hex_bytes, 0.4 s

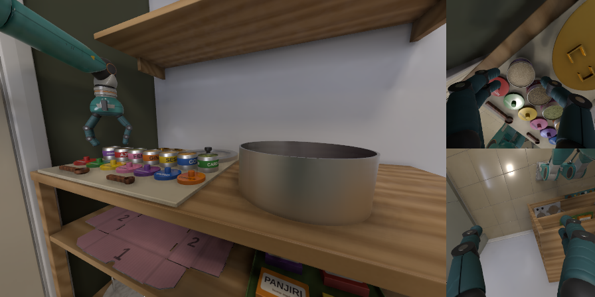R 387 -99 -170, 0 100 0, -82 -1 57, 126, tips 0 -75 146, 12 74 147, -12 74 147. L -394 52 521, -1 100 0, 90 1 44, 67, tips 0 43 145, 12 -42 147, -12 -42 147. Base. Head 34 9. Camera 122, 0 15 99, 100 0 0

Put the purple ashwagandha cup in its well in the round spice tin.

8008008008008008000008008008008008008008008008008018019067DB80D7FF99880079A7F480084B7F480084B7F4800800800800800
